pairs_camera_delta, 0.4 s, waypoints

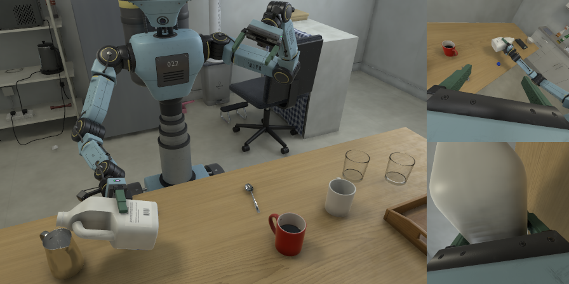R -243 212 882, 36 54 -76, -26 84 48, 92. L 122 -286 1103, -51 79 -33, -86 -43 28, 110. Camera 784, -2 -84 -54

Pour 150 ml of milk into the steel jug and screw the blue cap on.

R: position x=-4 y=+4 z=+3 rotation rx=-2.0 ry=-3.6 rz=+5.5 grip=-10 | L: position x=+0 y=-1 z=+1 rotation rx=-0.1 ry=+0.0 rz=+0.0
